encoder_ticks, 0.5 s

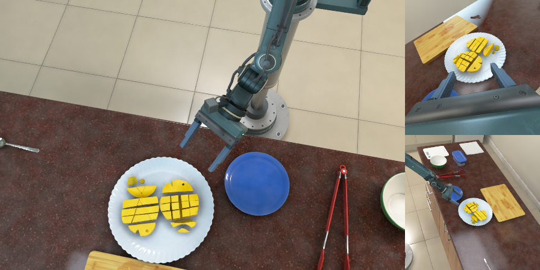R joints 7 36 109 20 -17 -160, 587 -168 120, 70 -42 -57, -51 -86 -1, 80. Camera 865 -102 947, -37 -8 -93, -19 98 0
2131,2453,3292,2275,1859,231,80

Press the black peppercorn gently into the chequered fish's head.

done
